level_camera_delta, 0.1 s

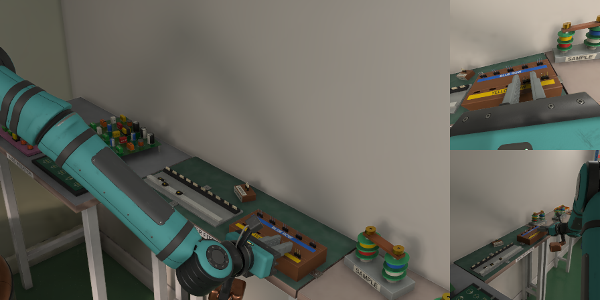R 124 710 938, 70 26 66, 69 0 -73, 22. Base. Camera 764, 0 46 89, 100 -1 0

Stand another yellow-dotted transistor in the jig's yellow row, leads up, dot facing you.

R499500500500500500507 B500500500
